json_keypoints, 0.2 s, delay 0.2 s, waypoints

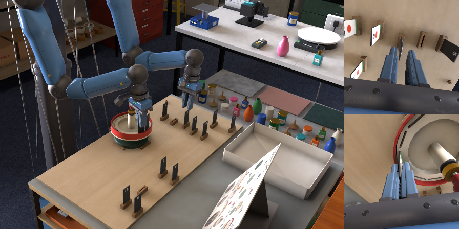R 435 -18 136, 2 10 -99, -97 26 0, 6. L 485 229 122, 0 -10 -100, -100 -1 0, 18. Base. Camera 1314 -1081 1066, -48 69 -54, 80 60 6
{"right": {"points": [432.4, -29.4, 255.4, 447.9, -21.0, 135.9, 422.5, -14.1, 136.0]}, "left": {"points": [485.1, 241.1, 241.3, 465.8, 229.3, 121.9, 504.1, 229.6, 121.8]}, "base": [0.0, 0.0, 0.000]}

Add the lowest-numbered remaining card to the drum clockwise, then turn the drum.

{"right": {"points": [432.6, -29.4, 248.6, 445.1, -20.2, 129.2, 425.8, -15.0, 129.2]}, "left": {"points": [485.0, 240.9, 241.6, 465.7, 229.1, 122.2, 504.0, 229.4, 122.1]}, "base": [0.5, 0.4, 0.000]}
